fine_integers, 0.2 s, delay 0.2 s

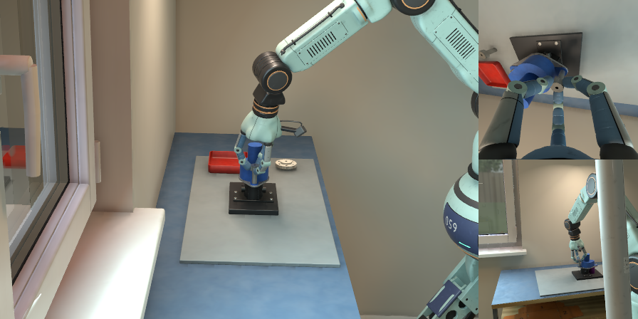R 517 -180 124, 3 -26 -97, 81 57 -13, 16, tips 0 -17 146, 13 9 146, -13 8 146. Base. Camera 1174 1484 781, -33 -88 -34, -94 34 3
51714,-17975,12370,13590,26508,-3331,1572,0,-1701,14605,1291,880,14595,-1287,758,14618,0,0,0

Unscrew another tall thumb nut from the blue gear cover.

51723,-18044,12419,15171,25758,-3465,2311,0,-2172,14612,1629,1126,14632,-1693,947,14653,-6,11,-1
